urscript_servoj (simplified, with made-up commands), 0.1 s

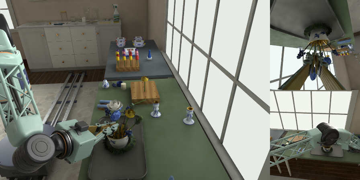R joints 58 79 50 61 91 61, 778 -634 158, 57 73 -36, -71 67 22, 1. Torso joints 158. Base. Camera 849 -1296 689, 4 88 -48, 100 -6 -3
servoj([1.0098, 1.3853, 0.8645, 1.0686, 1.5870, 1.0583])
rq_move(253)
set_torso([0.158])
set_base([0.000, 0.000, 0.0000])

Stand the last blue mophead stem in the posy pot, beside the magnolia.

servoj([1.0085, 1.3886, 0.8695, 1.0696, 1.5812, 1.0518])
rq_move(255)
